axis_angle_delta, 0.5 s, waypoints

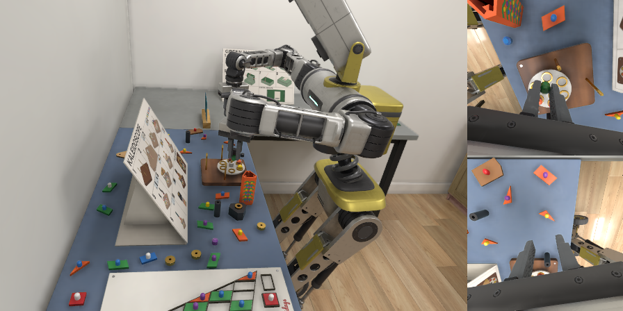R 300 -359 151, 0 0 -100, -97 -23 0, 35. L 316 -98 101, 0 0 -100, 88 -47 -1, 16. Base. Camera 489 899 675, -15 -86 -49, -99 12 9

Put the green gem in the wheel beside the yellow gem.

right position: 0.0 0.0 0.0
left position: 0.1 -0.8 -2.4; rotation: -0.12 -0.34 -0.93 1.7; gripper: 1.2
base: 0.0 0.0 0.0
